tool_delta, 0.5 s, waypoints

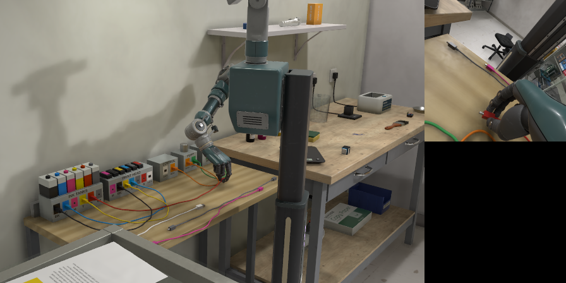R 54 714 1853, 9 99 5, 81 -4 -59, 5, tips 15 36 124, 24 56 126, 7 56 125, -10 40 62, -21 40 56. Base. Camera 746, 1 29 96, 100 -2 0

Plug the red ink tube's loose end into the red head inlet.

R404517438503501455495t503523491i497488496m499489495r500501495l500501497 B500500500
